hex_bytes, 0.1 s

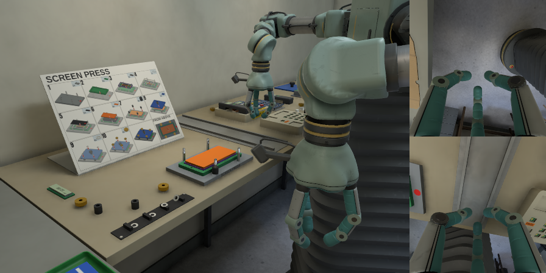R 189 329 1157, 0 100 0, 83 0 56, 25, tips 0 -21 147, 18 10 147, -18 10 146. L 165 309 433, 1 100 -1, -12 1 99, 28, tips 0 23 147, 19 -11 146, -19 -11 147. Base. Camera 1229, 0 34 94, 100 0 0

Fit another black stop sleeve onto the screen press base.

88B9057FE8027F97E5D2F800800800800800800800800800800800800800800800CBB800800800800800800800800800800800800
